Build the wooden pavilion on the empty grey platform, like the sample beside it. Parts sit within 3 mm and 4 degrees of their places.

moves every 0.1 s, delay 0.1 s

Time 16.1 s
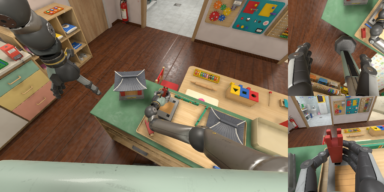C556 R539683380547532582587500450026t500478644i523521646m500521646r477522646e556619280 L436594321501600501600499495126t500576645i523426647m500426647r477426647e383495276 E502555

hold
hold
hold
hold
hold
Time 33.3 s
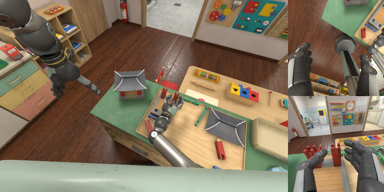C556 R553670361550516585586500450046t500468644i523530646m500531647r477531647e554634242 L436594322501600501600500495126t500576645i523426647m500426647r477426647e383495276 E502555

R501492499
hold
hold
B500501500
R501499500 B504509499
B510523497
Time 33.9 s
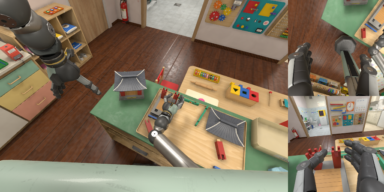C556 R553668361550515585586500450046t500468644i523530646m500531647r477531647e555634241 L436594321500600501600500495126t500576645i523426647m500426647r477426647e382495276 E502555

B516536496
B519542496
B518540496
B513529497
B506514498
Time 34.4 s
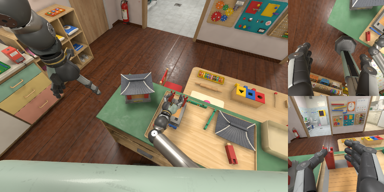C556 R553668361550515585586499450046t500467644i523530646m500531647r477531647e556634241 L436595322501600500600499495126t500576645i523426647m500426647r477426647e384495275 E502555

hold
hold
hold
hold
hold
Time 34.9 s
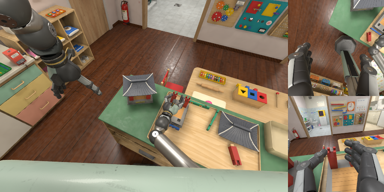C555 R553668361550515585586500450046t500468644i523530646m500531647r477531647e554634242 L436593321500600501600500495126t500576645i523426647m500426647r477426647e381495277 E502555

hold
hold
hold
hold
R501499499 E499500
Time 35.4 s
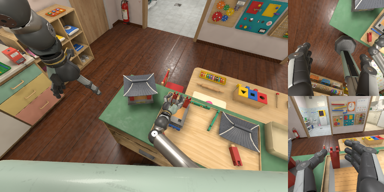C556 R553668361550515585586500450046t500468644i523530646m500531647r477531647e556634241 L436594321501600501600499495126t500576645i523426647m500426647r477426647e383495275 E502555

E486499
E459498
E425497
E393496
E371496
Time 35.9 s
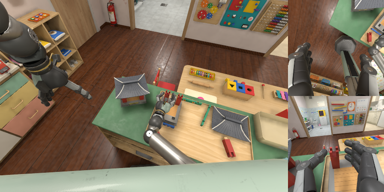C555 R535668367538515591592500462046t500468644i523530646m500531647r477531647e553634249 L424594312500600501600499509126t500576645i523426647m500426647r477426647e378495259 E494555

E362495
E367495
E385496
E415497
hold
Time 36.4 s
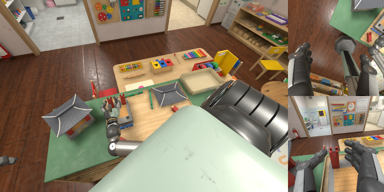C554 R439668358471515594596500530046t500468644i523530646m500531647r477531647e528635279 L389595245500600501571500570126t500576645i523426647m500426647r477426647e386496175 E455554

hold
hold
hold
hold
hold
hold
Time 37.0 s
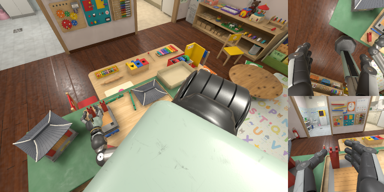C553 R418669346455515588589500545046t500468644i523530646m500531647r477531647e520635283 L388595226500600501558500581126t500576645i523426647m500426647r477426647e397496157 E445553

R505501496496498498500t500498501i500503501m500502500r500502500
R509502491491495495500
R513504485487492492500i500502500 L502499500
R516505480483489489500t500499500
R518506476480486486500
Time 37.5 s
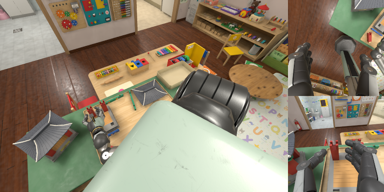C553 R421671341450532580585499553049t500466645i523533647m500532647r477533647e528635284 L388595226500600501558499581126t500576645i523426647m500426647r477426647e397496156 E445553

R519507474478485484500e533496515
R519508472478485481500e526496515
R519509472479484480500e517496512
R519510471480484478500
R519510472481485477500
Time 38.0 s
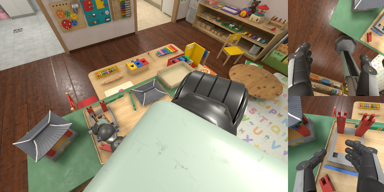C553 R431676325451575545567500574050t500465645i523533646m500533647r477533647e544634290 L387595226500600501558500581126t500576645i523426647m500426647r477426647e397496156 E445553

R519510471482484475500
R519512471484484474500
R518513470485484473500
R517514470486485473500
R515513472489486475500
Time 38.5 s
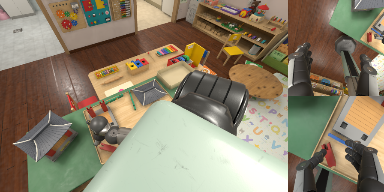C553 R441683309485599508542499591050t500465645i523533646m500533647r477533647e538635285 L388595226500600501558500581126t500576645i523426647m500426647r477426647e397496157 E445553

R512512476491488478500
R509511483494491484500
R507509488496494489500
hold
hold
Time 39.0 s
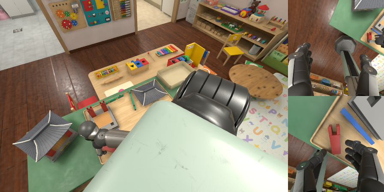C553 R447688298516599496526500597050t500465645i523533646m500533647r477533647e526635286 L388595226500600501558500581126t500576645i523426647m500426647r477426647e397496156 E445553

R501500500500500500500
hold
R501501500
R500507501
R500514502
R500518501
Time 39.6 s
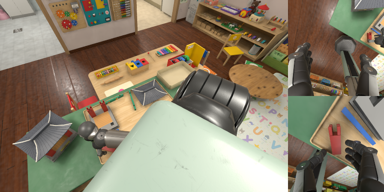C553 R447690298517599495526500597050t500465645i523533646m500533647r477533647e525635286 L388595226500600501558500581126t500576645i523426647m500426647r477426647e397496156 E445553

R501519500
R501516500
R501510501
R501505500
hold
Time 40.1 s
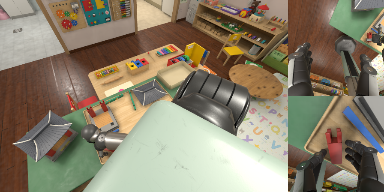C553 R447699299517598495526500597050t500465645i523533646m500533647r477533647e524635284 L388595226500600501558500581126t500576645i523426647m500426647r477426647e397496156 E445553

hold
hold
R501499501t500504500i500497500m500496500r500496500
Rt500507500i500493500m500493500r500493500
Rt500510500i500490500m500490500r500490500
Rt500509500m500493500
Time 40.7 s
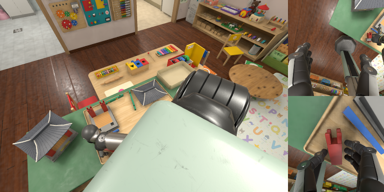C553 R447699299516599495526500597042t500469645i523529646m500529647r477529647e524635283 L388595226500600501558500581126t500576645i523426647m500426647r477426647e397496156 E445553

Rt500508498i500497499m500496499r500496499
Rt500501500i500499500m500499500r500499500
Rt500501500i500497500m500496500r500497500
Rt500505499i500497500m500497500r500497500
Rt500516495i500492498m500492498r500492498
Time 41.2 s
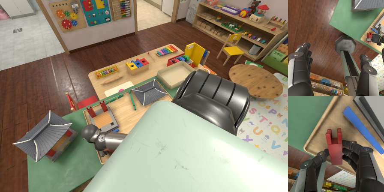C553 R447699299516599495526500597030t500475645i523523646m500523647r477523647e524635283 L388595226500600501558500581126t500576645i523426647m500426647r477426647e397496156 E445553

Rt500526489i500488496m500488496r500488496
R501496500t500526489i500487496m500487496r500487496
R501489500i500486496m500486496r500486496
R500482502501501503500t500523491i500487496
R499477506503504509500t500522491m500487496
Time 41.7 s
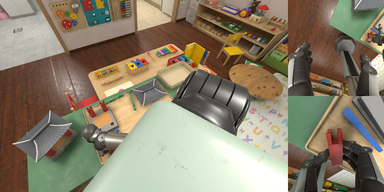C553 R446696299516599496526500597026t500478644i523522646m500522647r477522646e525635284 L388595226500600501558500581126t500576645i523426647m500426647r477426647e397496156 E445553

R497476510505509516500r500487496
R494479513507512522500t500521492i500488497
R492482515510514526500m500488496r500488496
R492485516512515527500t500520492
R491488516514515526500
